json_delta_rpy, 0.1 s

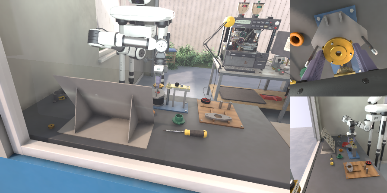R 523 213 137, 0 1 -100, -100 -1 0, 57. Base. Camera 1501 337 517, -89 -18 -43, -22 97 4

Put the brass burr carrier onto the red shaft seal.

{"arm": {"position": {"x": -0.1, "y": 0.0, "z": -1.4}, "grip": 0.36}}
